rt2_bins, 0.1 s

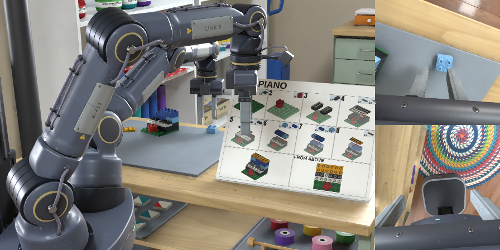R 440 41 258, 0 0 -100, 0 -100 0, 110. L 278 763 76, 0 0 -100, 99 -13 0, 30. Base. Camera 494 -1295 642, -13 95 -28, 99 13 -3

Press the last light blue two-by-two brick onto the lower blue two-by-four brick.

0 128 128 128 128 128 128 0 130 127 124 128 128 128 184 128 128 128
